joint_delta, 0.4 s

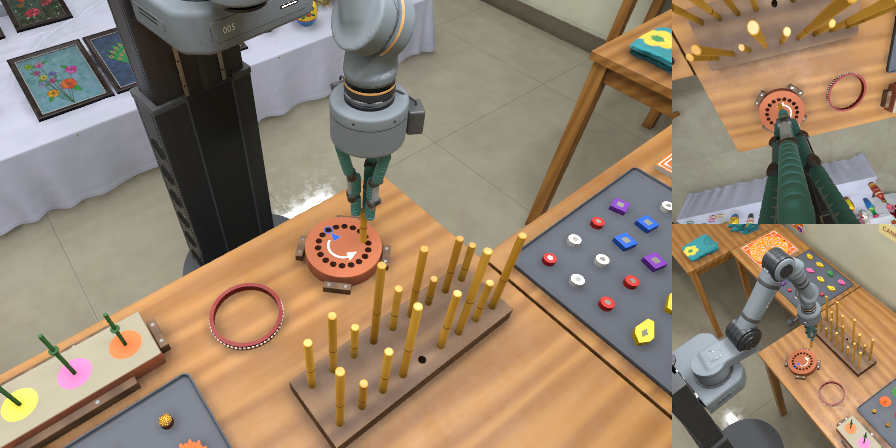R joints 9 -5 35 127 -6 20 -33, 518 -47 191, 2 -1 -100, 42 -91 1, 11. Torso joints 863. Base. Camera 879 -428 752, -49 44 -75, 67 74 -1

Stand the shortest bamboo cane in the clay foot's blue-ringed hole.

R491505556698590212559497 B500500500
